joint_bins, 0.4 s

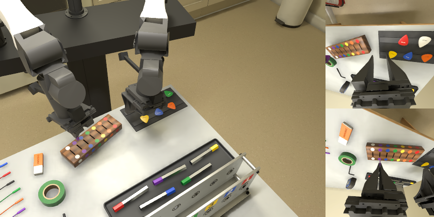R joints 18 50 55 54 87 -7, 553 -135 78, 32 16 -93, -43 90 1, 1. L joints 25 58 45 65 83 41, 504 42 57, 12 -20 -97, -25 94 -22, 36. Camera 1039 -135 709, -58 30 -76, 39 92 6

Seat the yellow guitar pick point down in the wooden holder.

128 139 120 129 129 122 0 131 135 118 137 163 62 122
